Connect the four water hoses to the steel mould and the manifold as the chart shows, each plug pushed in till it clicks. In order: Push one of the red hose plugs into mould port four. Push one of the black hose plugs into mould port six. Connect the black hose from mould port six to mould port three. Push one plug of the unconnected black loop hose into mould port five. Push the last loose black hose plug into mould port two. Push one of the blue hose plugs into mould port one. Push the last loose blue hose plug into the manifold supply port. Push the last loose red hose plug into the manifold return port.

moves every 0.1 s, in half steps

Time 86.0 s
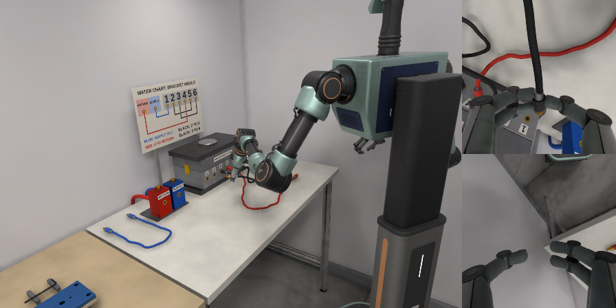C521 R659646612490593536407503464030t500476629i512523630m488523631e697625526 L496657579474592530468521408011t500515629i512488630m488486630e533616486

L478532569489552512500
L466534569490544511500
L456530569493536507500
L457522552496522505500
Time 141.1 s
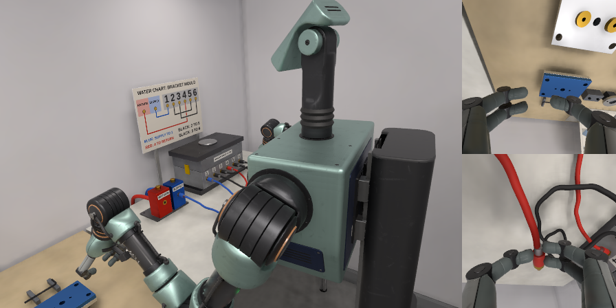C521 R534654598490592537401487506011t500484630i512512630m488514631e599605523 L407646418464590523448501414030t500524629i512477630m488477630e480647375

R429488424502472499500
R432490420503470498500
R435494418503470498500
R435494414503468498500
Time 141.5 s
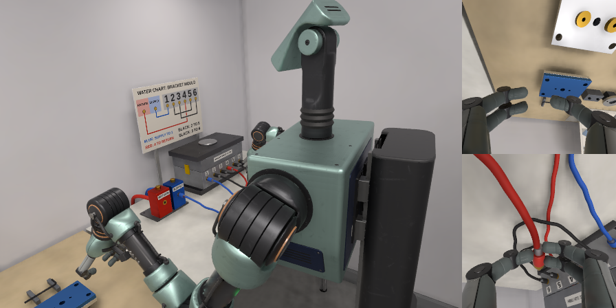C521 R518653582484592537402489484011t500484630i512512630m488514631e596612521 L407646418464590523448501414030t500524629i512477630m488477630e480647375

R437494414503470498500
R442494414503470498500
R442496411504470500500
R446496409504472500500
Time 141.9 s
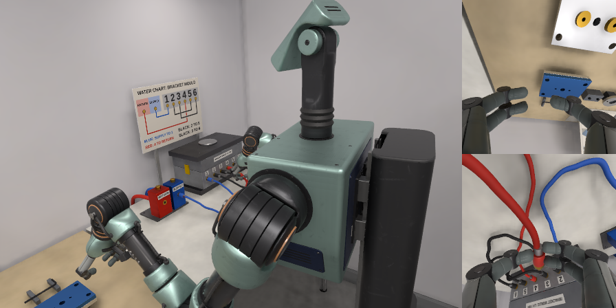C521 R505652563477591535408492461011t500484630i512512630m488514631e589624516 L407646418464590523448501414030t500524629i512477630m488477630e480647375

R449498409504472500500
R449498409506472501500
R447498408506472501500
R446498409506472501500
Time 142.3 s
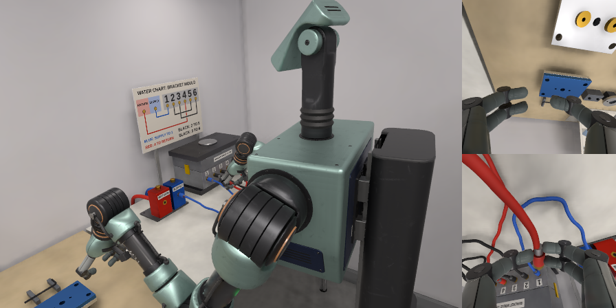C521 R493652544470589533418493442011t500484630i512512630m488514631e578638505 L407646418464590523448501414030t500524629i512477630m488477630e480647376

R444500413506472501500
R438504416504474500500
R433508419504474500500
R426510426502476499500
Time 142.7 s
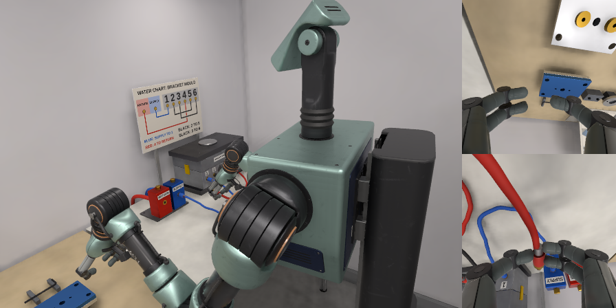C521 R480653526463588529432496427011t500484629i512512630m488514631e559650484 L407646418464590523448501414030t500524629i512477630m488477630e480647376

R419512433499476498500
R413516447497478499500
R408520462496482498500
R407526489492488495500
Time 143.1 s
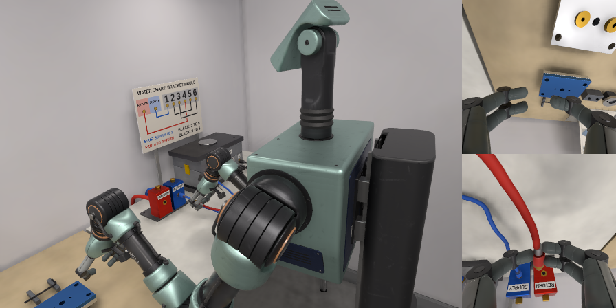C521 R461657515461589522444495417011t500484630i512512630m488514631e540649468 L407646417464590523448501414030t500524629i512477630m488477630e480647376

R412530514488492496500
R414532537488498496500
R422528548491500497500
R440518544
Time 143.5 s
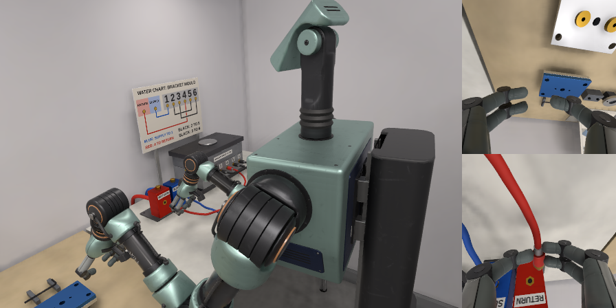C521 R442664520464592513447491416011t500484630i512512630m488514631e527640476 L407646418464590523448501414030t500524629i512477630m488477630e480647376

R461508532498502501500
R480502517499502503500
R495498508
R501498502
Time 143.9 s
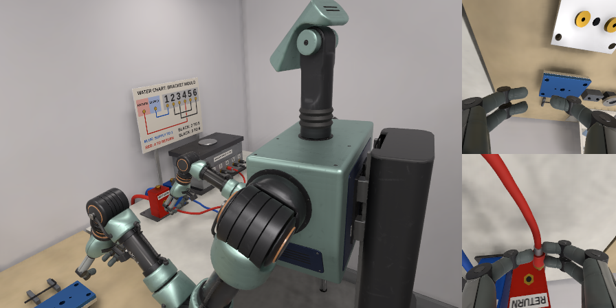C521 R436666525464592512446490416011t500484630i512511630m488514631e523635479 L407646418464590523448501414030t500524629i512477630m488477630e480647375

hold
hold
hold
hold
R504498502
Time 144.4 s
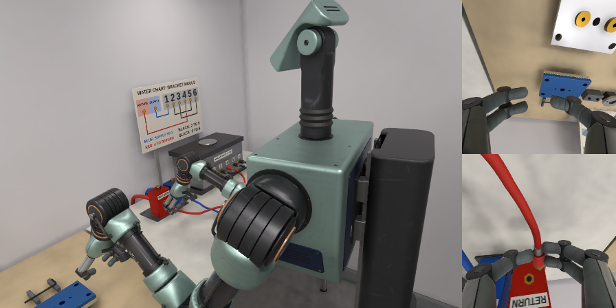C521 R436666525464592512446490416011t500484630i512511630m488514631e523635479 L407646418464590523448501414030t500524629i512477630m488477630e480647375

hold
hold
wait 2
R503498498500502500500
R505498497
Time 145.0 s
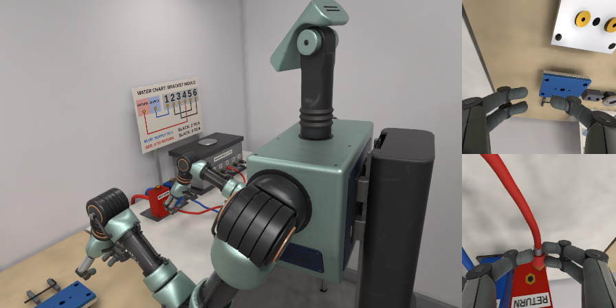C521 R436666525464592513446490417011t500484630i512511630m488514631e523636480 L407646418464590523448501414030t500524629i512477630m488477630e480647375

R505498497500502500500
hold
hold
R499498510501502502500
R499498520
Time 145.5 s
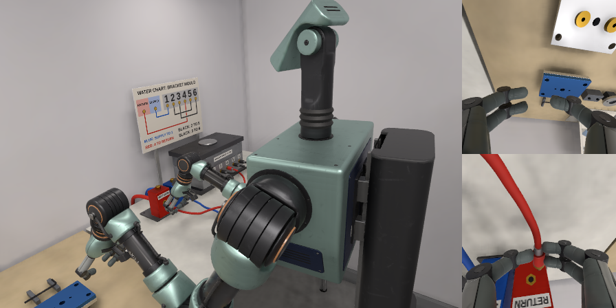C521 R436666526464592513445490417011t500484630i512511630m488514631e523636480 L407646418464590523448501414030t500524629i512477630m488477630e480647375

R499498524500502500500
R500498522500502500500
R500498514
hold
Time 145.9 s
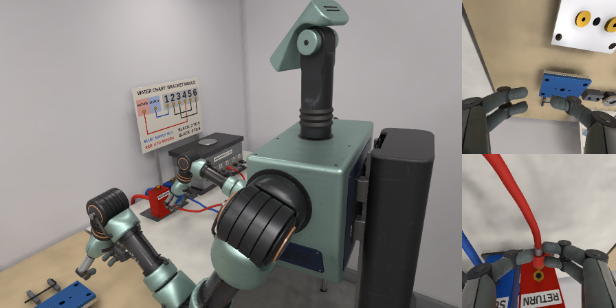C521 R435666531464592514444490418011t500484630i512511630m488514631e523634483 L407646418464590523448501414030t500524629i512477630m488477630e480647375

hold
hold
R495498508501502502500
R491498515
R486496519500502500500
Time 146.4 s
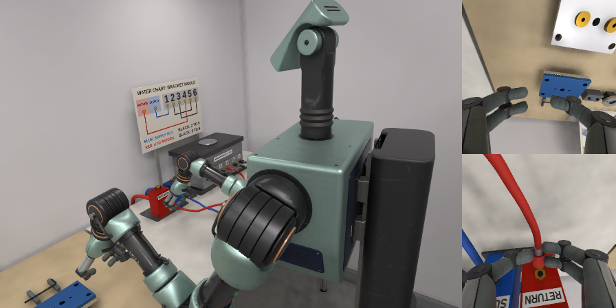C521 R435666532463592515443490418011t500484630i512511630m488514631e522632484 L407646418464590523448501414030t500524629i512477630m488477630e480647375

R482496516
R483496514
R487498509
R487496509
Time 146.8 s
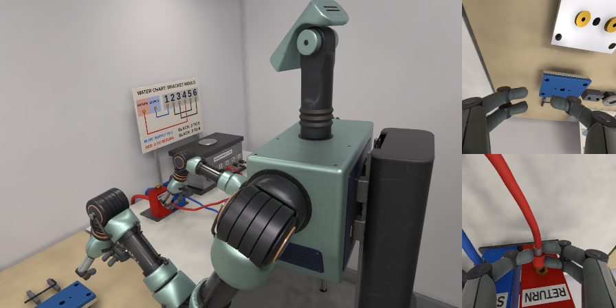C521 R431667535464592514443490419011t500484629i512511630m488514631e519628486 L407646418464590523448501414030t500524629i512477630m488477630e480647375

R482494512
R476496518
R471496521
R465494527
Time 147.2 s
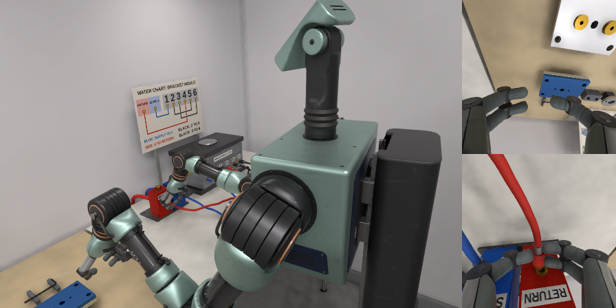C521 R430667536465593513443490419011t500484629i512511629m488514630e517625488 L408646417464590523448501414030t500524629i512477630m488477630e480647375

R460492531
R461490535
R465486534
R476480530
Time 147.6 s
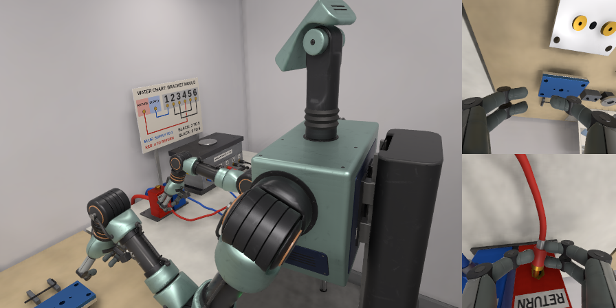C521 R427669536465593513443490418012t500486629i512517632m488513630e515622488 L408646416464590523448501414030t500524629i512477630m488477630e480647375

R496478519
R512488497
R516486492
R513490491
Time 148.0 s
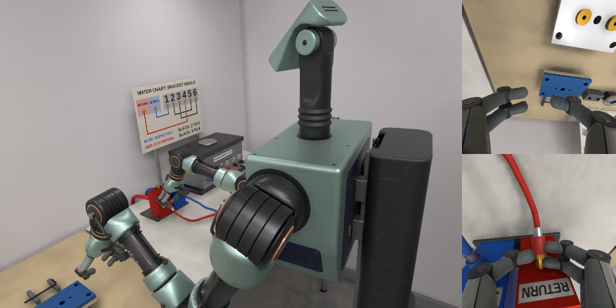C521 R427666538463592515443490419010t500486629i512515631m488511630e516624488 L407646418464590523448501414030t500524629i512477630m488477630e479647376

hold
hold
hold
R510498493
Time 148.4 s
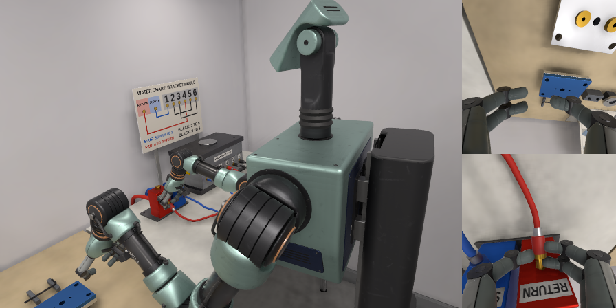C521 R428666538464592515443490419010t500486629i512515631m488511630e516624488 L407646418464590523448501414030t500524629i512477630m488477630e480647375

R519496485
R530498476498498497500
R537500469495498492500
R542504466490498485500
